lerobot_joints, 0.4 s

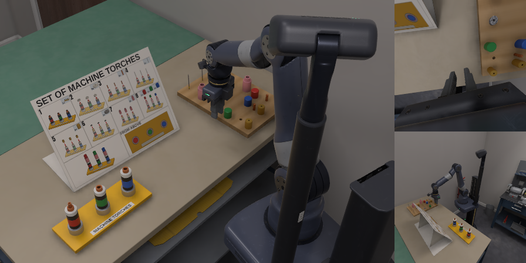R joints 3 26 94 1 60 -24, 472 -23 119, 1 1 -100, 34 -94 0, 21. Torso joints 520. Base. Camera -514 693 1147, 62 -40 -67, -54 -84 0
{"j1.pos": 3.5, "j2.pos": 26.0, "j3.pos": 93.6, "j4.pos": 0.6, "j5.pos": 59.7, "j6.pos": -23.9, "grip.pos": 19, "t1.pos": 519.9, "forward.pos": 0.0, "left.pos": 0.0, "turn_left.pos": 0.0}

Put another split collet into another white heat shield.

{"j1.pos": 15.5, "j2.pos": 32.6, "j3.pos": 87.9, "j4.pos": 0.2, "j5.pos": 58.9, "j6.pos": -31.5, "grip.pos": 19, "t1.pos": 519.9, "forward.pos": 0.0, "left.pos": -0.1, "turn_left.pos": 0.0}
